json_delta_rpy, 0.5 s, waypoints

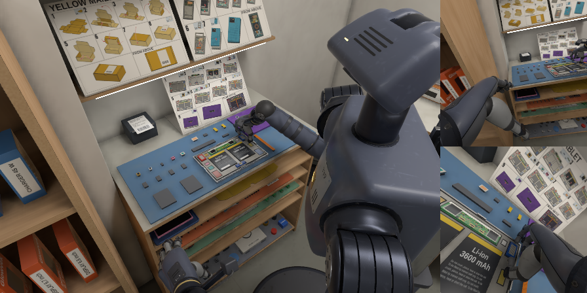R 372 -485 23, 0 0 -100, 75 -66 0, 22, tips 17 22 106, 16 73 109, 6 45 63, -10 42 56, -22 41 51. L 391 145 145, -4 -56 -83, -84 46 -27, 96, tips 15 12 123, 21 -106 124, 4 -106 125, -13 -107 122, -28 -104 102. Camera 219 468 817, 20 -73 -66, -97 -23 -4

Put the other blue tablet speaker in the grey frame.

{"right": {"position": {"x": -118.7, "y": -98.7, "z": 22.2}, "rotation": {"roll": 0.0, "pitch": 0.1, "yaw": 0.0}, "grip": 0.25, "thumb": {"thumb_x": -1.0, "thumb_y": -2.0, "thumb_z": 0.0}, "index": {"index_x": -0.1, "index_y": 1.5, "index_z": -0.9}, "middle": {"middle_x": 0.0, "middle_y": -1.2, "middle_z": 10.9}, "ring": {"ring_x": 0.1, "ring_y": -1.3, "ring_z": 9.1}, "little": {"little_x": 0.5, "little_y": -2.1, "little_z": 8.0}}, "left": {"position": {"x": 0.2, "y": -0.2, "z": 0.0}, "rotation": {"roll": 0.0, "pitch": 0.0, "yaw": 0.1}}}
